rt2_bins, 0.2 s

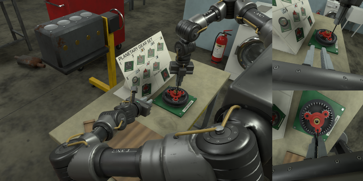R 473 -244 160, 0 0 -100, -72 -69 -1, 5. L 510 -47 143, 19 -91 -38, -98 -21 0, 19. Base. Camera 45 527 821, 53 -56 -64, -72 -69 1

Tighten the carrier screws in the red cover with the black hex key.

0 128 128 127 128 128 128 254 128 128 128 128 128 128 212 128 128 128
